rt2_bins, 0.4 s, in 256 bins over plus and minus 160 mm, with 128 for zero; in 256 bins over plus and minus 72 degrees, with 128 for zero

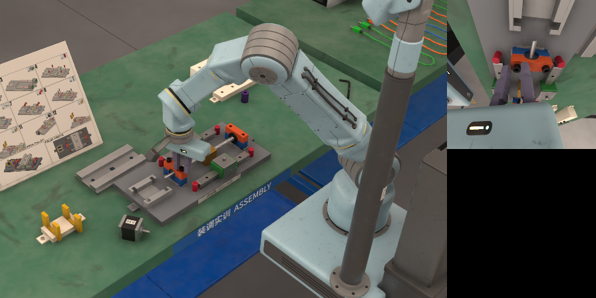R 433 250 78, 0 0 -100, 95 30 0, 18. Base. Camera -554 1141 1217, 53 -56 -63, -70 -71 4

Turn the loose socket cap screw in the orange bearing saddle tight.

0 124 132 128 129 128 219 190 128 128 128
